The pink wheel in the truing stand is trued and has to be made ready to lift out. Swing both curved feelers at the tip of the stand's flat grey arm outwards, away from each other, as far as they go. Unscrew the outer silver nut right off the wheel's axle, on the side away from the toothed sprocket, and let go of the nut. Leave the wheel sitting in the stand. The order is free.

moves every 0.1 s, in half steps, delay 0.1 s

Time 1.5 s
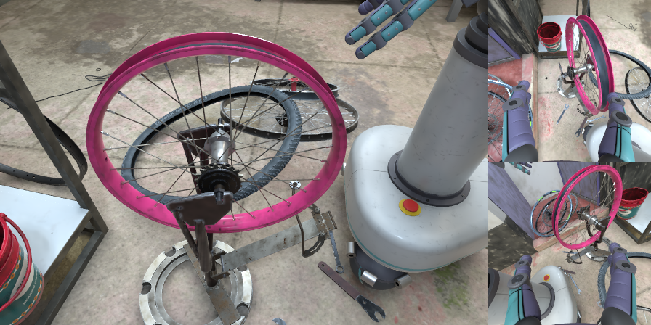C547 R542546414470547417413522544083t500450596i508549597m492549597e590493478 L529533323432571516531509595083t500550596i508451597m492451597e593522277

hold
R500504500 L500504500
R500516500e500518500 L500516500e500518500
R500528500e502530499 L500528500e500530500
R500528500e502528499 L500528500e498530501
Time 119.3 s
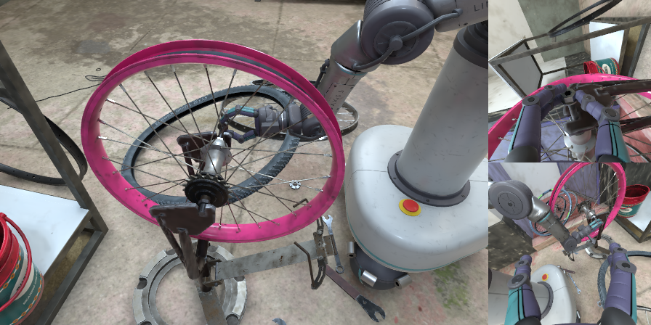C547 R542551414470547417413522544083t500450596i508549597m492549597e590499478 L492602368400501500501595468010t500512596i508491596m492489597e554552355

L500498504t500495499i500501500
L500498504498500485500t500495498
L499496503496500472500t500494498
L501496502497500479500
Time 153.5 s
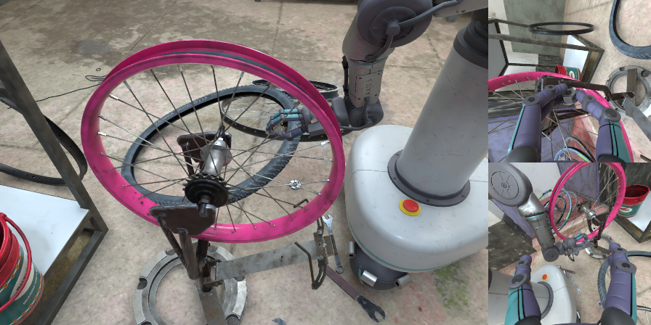C547 R542551414470547417413522544083t500450596i508549597m492549597e590499478 L521610370408538505538591516010t500512596i508492596m492489597e547542353

L580540474540496477500
L578542471537496476500
L576544468537496476500
L572546465535494477500m500505497
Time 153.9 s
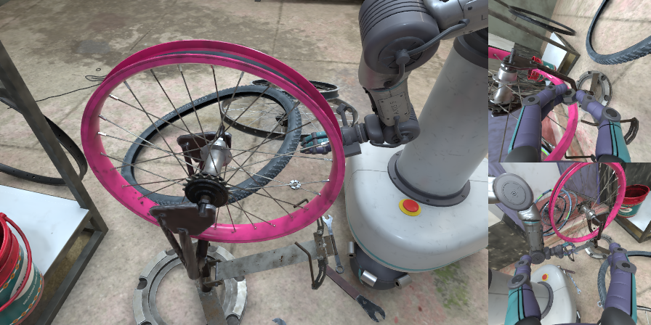C547 R542551414470547417413522544083t500450596i508549597m492549597e590499478 L536618364414550513551577538010t500512596i508492596m492489597e549549346

L568548463534488478500
L564550458534480478500
L555552454534472478500
L544554449533464481500
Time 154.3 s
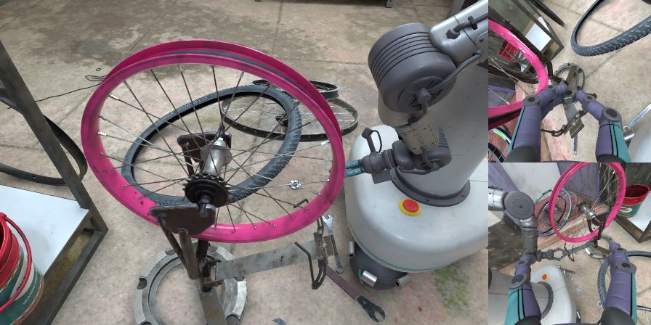C547 R542551414470547417413522544083t500450596i508549597m492549597e590499478 L550629356421559515554556563010t500512596i508492596m492489596e554558337

L535556445533458485500
L525556444532454491500
L516552447529456495500
L510544453526464497500
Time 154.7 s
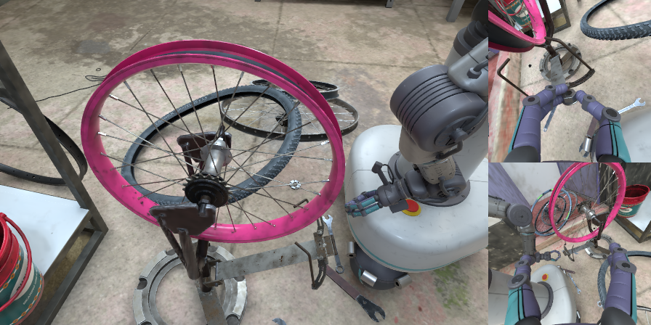C547 R542551414470547417413522544083t500450596i508549597m492549597e590499478 L555641344422563505533534588010t500512596i508492596m492489596e563566329

L505536460520474498500
L502526471513482499500
L502518480510488501500
L502510487507494500500
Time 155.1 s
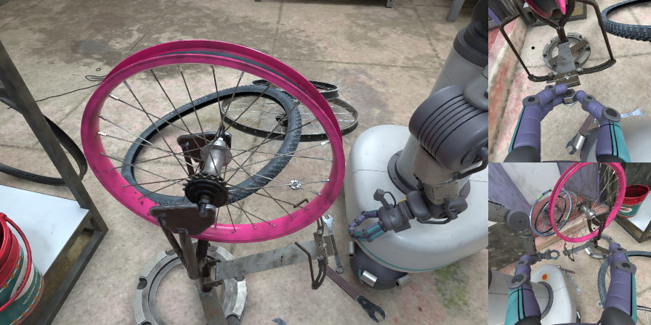C547 R542551414470547417413522544083t500450596i508549597m492549597e590499478 L556648337422563500519522596010t500512596i508492596m492489596e569570327

L500504496
hold
L500500500
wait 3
L493504500
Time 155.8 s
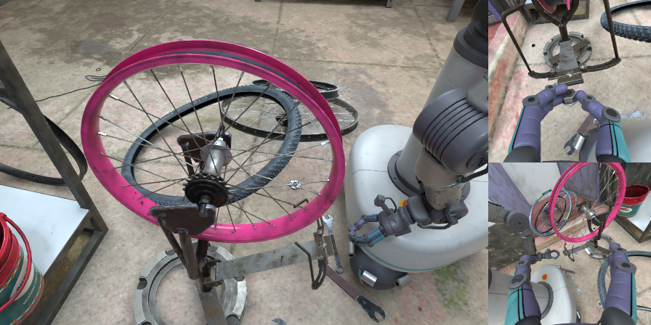C547 R542551414470547417413522544083t500450596i508549597m492549597e590499478 L556648336423563501519522596010t500512596i508492596m492489596e569570326

L484508500
L477512500
L472514500
L470516501500498500500
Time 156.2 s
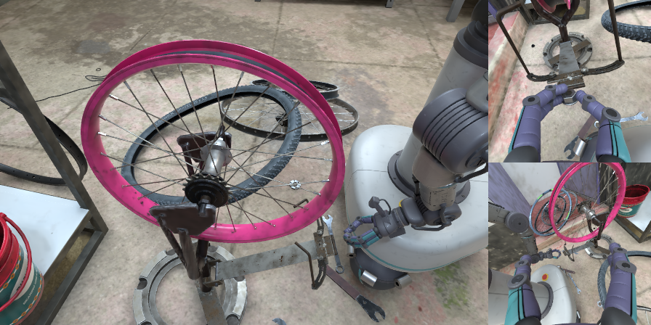C547 R542551414470547417413522544083t500450596i508549597m492549597e590499478 L551651336423563501519522596010t500512596i508492596m492489596e570571327

L469516499
L472518500
L477518500
L483518498
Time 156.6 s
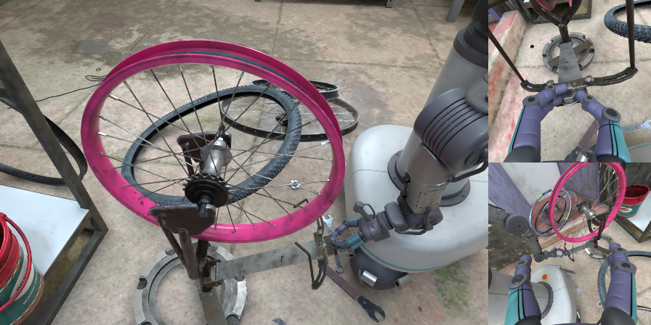C547 R542551414470547417413522544083t500450596i508549597m492549597e590499478 L546654336422563500518522596010t500512596i508492596m492489596e572572330

L490516499
L496510500
L500506500
Lt500495499i500501500m500506499
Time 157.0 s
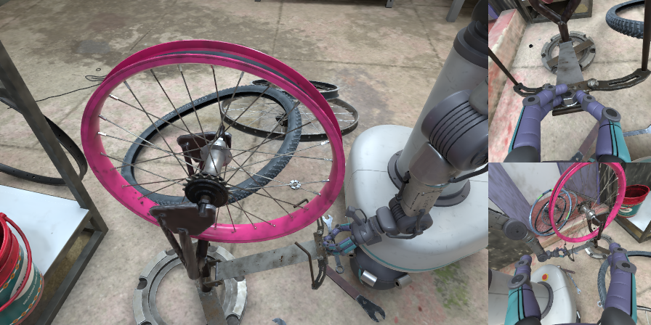C547 R542551414470547417413522544083t500450596i508549597m492549597e590499478 L544657336422563500518522596009t500511595i508492596m492489596e576574331

L503504501t500494498i500502499m500507498
Lt500493498i500503499m500508498
Lt500493497i500503499m500509498
Lt500492497i500503499m500510498
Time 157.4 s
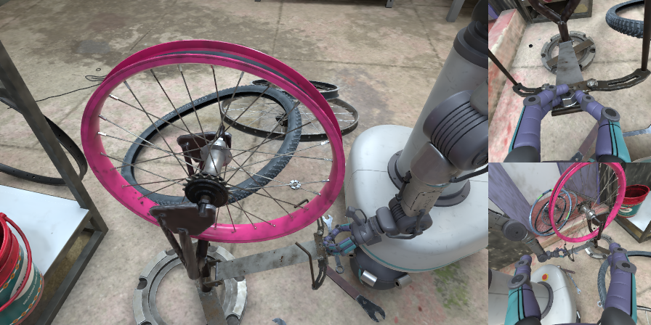C547 R542551414470547417413522544083t500450596i508549597m492549597e590499478 L544657336422563500518522596008t500510595i508494595m492488596e576575332

Lt500492497i500503499m500510497
Lt500494498i500501500m500508498
Lt500498499i500499500m500503499
Lt500501500m500500499
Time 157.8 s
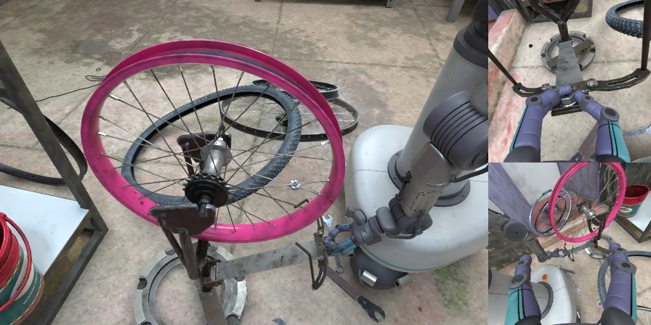C547 R542551414470547417413522544083t500450596i508549597m492549597e590499478 L544657336422563500518522596006t500510595i508496594m492488596e576575332

Lt500501500i500498501m500499500
Lt500501500i500497500m500499500
Lt500502500m500499500
Lt500505500i500496500m500497500
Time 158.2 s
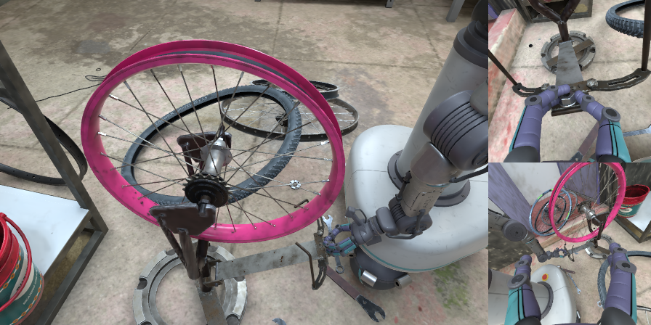C547 R542551414470547417413522544083t500450596i508549597m492549597e590499478 L544657336422563500518522596009t500510595i508494595m492487596e576575332

Lt500510501i500490502m500492501
Lt500513502i500489502m500490501
Lt500514502i500490502m500489501
Lt500515502m500490501
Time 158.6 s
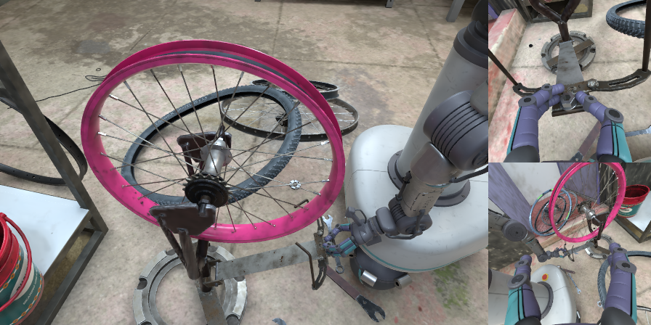C547 R542551414470547417413522544083t500450596i508549597m492549597e590499478 L544657336422563500518522596019t500514594i508485596m492482596e576575332

Lt500515502m500492501
Lt500514502i500498500m500501500
Lt500513501m500505500
Lt500512501
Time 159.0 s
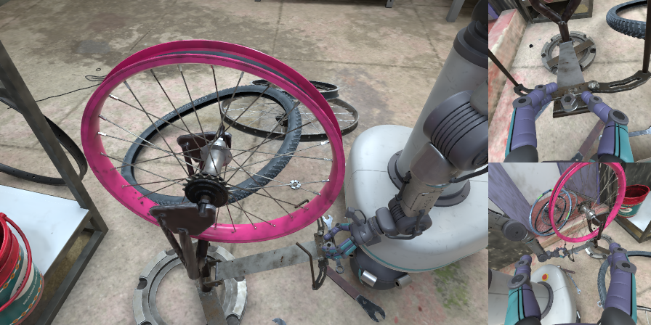C547 R542551414470547417413522544083t500450596i508549597m492549597e590499478 L544657336422563500518522596030t500520595i508481597m492477597e576575332

hold
hold
L501490502t500516500i500495500m500496500
L501476502t500520499i500492500m500492500
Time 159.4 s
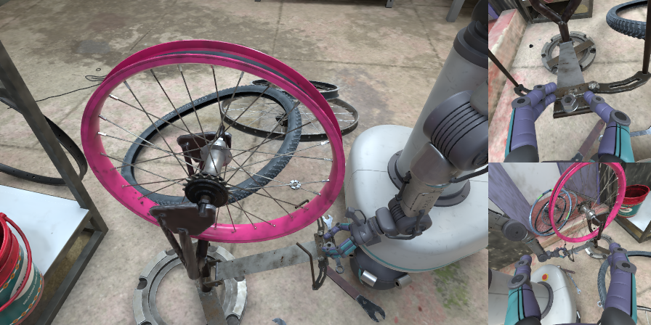C547 R542551414470547417413522544083t500450596i508549597m492549597e590499478 L544657336422563500518522596032t500523596i508480597m492480597e575574331

L505464501t500523498i500489500m500489500
L516458500t500511499i500488500m500488500
L525456499t500502501i500488500m500488500
L528456500t500497502i500491500
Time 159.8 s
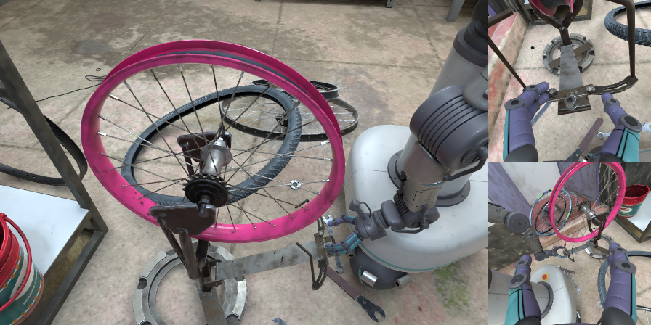C547 R542551414470547417413522544083t500450596i508549597m492549597e590499478 L547648336423563500518522596066t500544595i508466597m492466597e566568327

L531458501t500496501
L532458500
L531458498
L530460499
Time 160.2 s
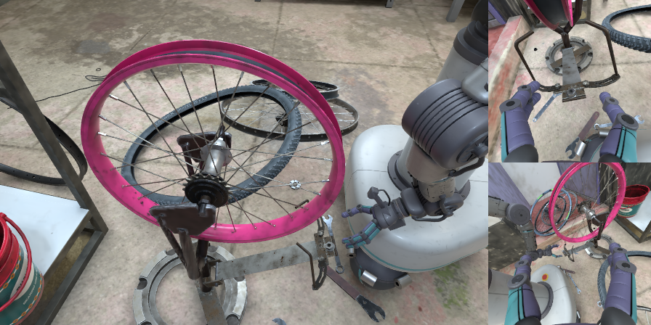C547 R542551414470547417413522544083t500450596i508549597m492549597e590499478 L553640336423563500518522596067t500540596i508462597m492462597e562564323

L525468499
L519476501
hold
L503496501
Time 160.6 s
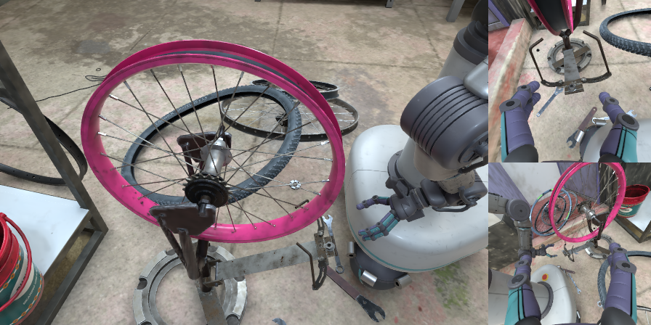C547 R542551414470547417413522544083t500450596i508549597m492549597e590499478 L558634336423563500518522596067t500540596i508461597m492462597e561562321

hold
hold
hold
hold
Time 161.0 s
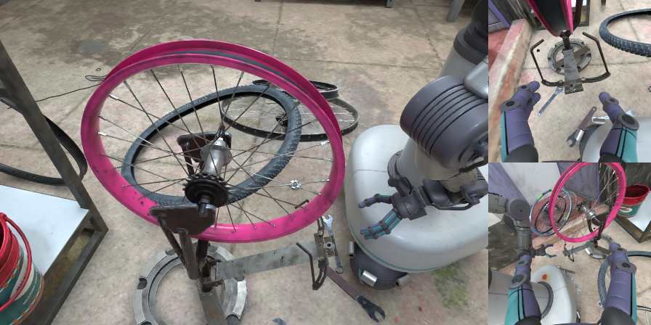C547 R542551414470547417413522544083t500450596i508549597m492549597e590499478 L558634336422563500518522596067t500540596i508461597m492462597e561562321

hold
hold
hold
hold
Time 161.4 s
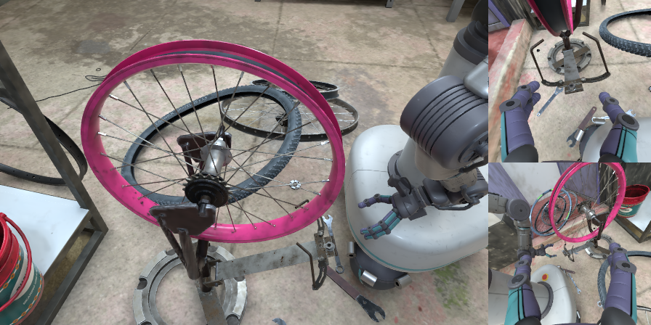C547 R542551414470547417413522544083t500450596i508549597m492549597e590499478 L558634336423563500518522596067t500540596i508461597m492462597e561562321

done
